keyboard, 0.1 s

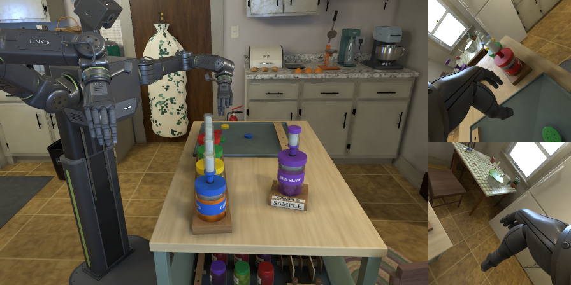R -248 262 688, 0 100 0, 32 0 -95, 81, tips 13 -10 103, 18 89 104, 3 90 105, -11 90 102, -24 88 86. L 23 409 1294, 1 100 0, 4 0 100, 52, tips 13 -7 105, 20 -71 105, 6 -72 105, -8 -34 55, -18 -33 50. Base. Camera 1447, -1 39 92, 100 2 0

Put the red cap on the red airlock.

L> a2 f5 w23 q1
